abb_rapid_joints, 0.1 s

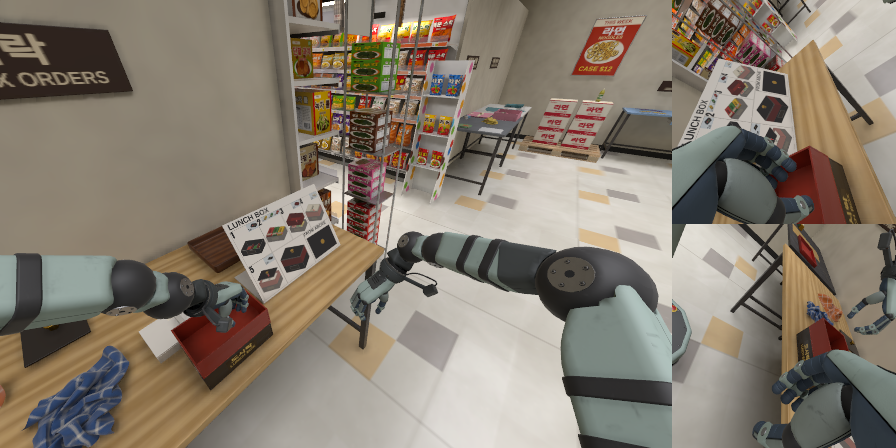R joints 118 12 32 73 -4 -60 -101, 524 -57 176, 0 0 -100, -39 92 0, 30, tips 13 18 104, 18 60 106, 3 61 105, -10 61 102. L joints 160 36 9 128 22 4 -31, 466 252 219, -1 -1 -100, -99 17 1, 26, tips 12 -20 105, 18 -59 105, 3 -59 105, -11 -59 102. Torso joints 743. Base. Camera 142 3 695, 83 6 -55, 7 -100 0
T_ROB_R: MoveAbsJ [117.9,12.5,32.2,73.4,-3.9,-59.9,-100.9], vmax, fine, tool0;
T_ROB_R: g_MoveTo 29.7;
T_ROB_R: Set_thumb [12.6,18.3,104.4];
T_ROB_R: Set_index [18.0,60.5,105.7];
T_ROB_R: Set_middle [3.3,60.7,105.5];
T_ROB_R: Set_ring [-10.5,61.0,102.1];
T_ROB_L: MoveAbsJ [159.8,36.5,9.0,127.5,21.6,4.2,-31.3], vmax, fine, tool0;
T_ROB_L: g_MoveTo 25.8;
T_ROB_L: Set_thumb [12.2,-20.4,104.6];
T_ROB_L: Set_index [17.6,-58.6,105.3];
T_ROB_L: Set_middle [3.0,-58.9,105.3];
T_ROB_L: Set_ring [-10.6,-59.3,102.4];
Set_torso [742.7];
Set_base [0.0,0.0,0.0];

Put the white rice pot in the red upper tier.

T_ROB_R: MoveAbsJ [117.1,11.8,32.5,72.0,-3.8,-60.4,-100.6], vmax, fine, tool0;
T_ROB_R: g_MoveTo 29.9;
T_ROB_R: Set_thumb [12.8,18.5,104.4];
T_ROB_R: Set_index [18.0,60.0,105.7];
T_ROB_R: Set_middle [3.4,60.7,105.4];
T_ROB_R: Set_ring [-10.4,60.3,102.0];
T_ROB_L: MoveAbsJ [159.1,36.8,8.8,126.6,21.2,3.9,-32.0], vmax, fine, tool0;
T_ROB_L: g_MoveTo 25.7;
T_ROB_L: Set_thumb [12.4,-19.9,104.6];
T_ROB_L: Set_index [17.5,-58.5,105.3];
Set_base [12.8,17.9,2.7];
